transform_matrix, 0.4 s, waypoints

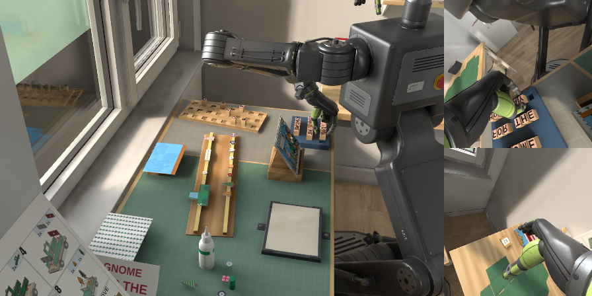R 448 -204 363, 0 0 -100, 100 0 0, 96, tips 15 -12 123, 21 106 124, 4 106 125, -13 107 122, -28 104 102. L 216 86 47, 0 -1 -100, 56 83 -1, 10, tips 15 -30 124, 16 -66 126, 7 -45 62, -10 -43 56, -22 -42 51. Base. Camera -885 923 853, 77 -33 -55, -39 -92 1
right matrix: 0.000 1.000 -0.003 0.448 1.000 0.000 0.001 -0.204 0.001 -0.003 -1.000 0.363; gripper: 0.096; thumb: 0.015 -0.012 0.123; index: 0.021 0.106 0.124; middle: 0.004 0.106 0.125; ring: -0.013 0.107 0.122; little: -0.028 0.104 0.102
left matrix: -0.827 0.563 0.000 0.216 0.563 0.827 -0.006 0.086 -0.003 -0.005 -1.000 0.047; gripper: 0.010; thumb: 0.015 -0.030 0.124; index: 0.016 -0.066 0.126; middle: 0.007 -0.045 0.062; ring: -0.010 -0.043 0.056; little: -0.022 -0.042 0.051
base: 0.000 0.000 0.000

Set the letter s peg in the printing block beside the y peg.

right matrix: 0.000 1.000 -0.002 0.448 1.000 0.000 0.001 -0.204 0.001 -0.002 -1.000 0.363
left matrix: -0.924 0.383 0.001 0.263 0.383 0.924 -0.008 0.117 -0.004 -0.007 -1.000 0.093; gripper: 0.014; thumb: 0.015 -0.027 0.124; index: 0.015 -0.068 0.126; middle: 0.007 -0.043 0.071; ring: -0.010 -0.041 0.063; little: -0.021 -0.039 0.057
